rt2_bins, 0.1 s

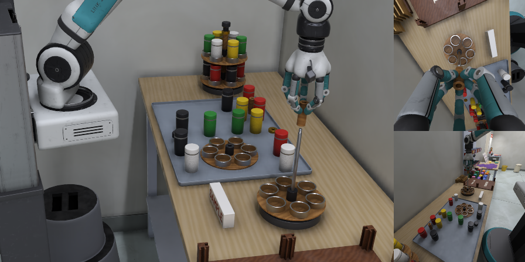R 583 -284 312, 0 0 -100, -10 99 0, 16, tips 0 -17 145, 16 -5 145, 9 12 145, -9 13 145, -16 -5 146. Base. Camera -131 -1327 873, 34 82 -46, 93 -37 3

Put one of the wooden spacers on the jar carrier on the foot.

0 127 128 126 128 128 128 253 128 128 128 128 128 128 128 128 128 128 128 128 128 128 128 128 128 128
